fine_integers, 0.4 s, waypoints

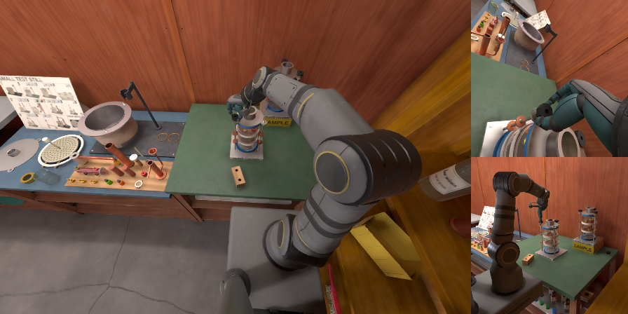R 474 194 236, 2 2 -100, 64 77 3, 15, tips 12 19 105, 12 56 105, 6 38 52. Base. Camera 9 163 666, 54 3 -84, 6 -100 0
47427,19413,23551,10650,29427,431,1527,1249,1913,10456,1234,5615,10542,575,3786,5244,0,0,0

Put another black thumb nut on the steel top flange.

47382,19489,23121,10655,29430,433,34,1365,2968,10252,1464,4651,10342,575,3789,5236,-11,-9,-2
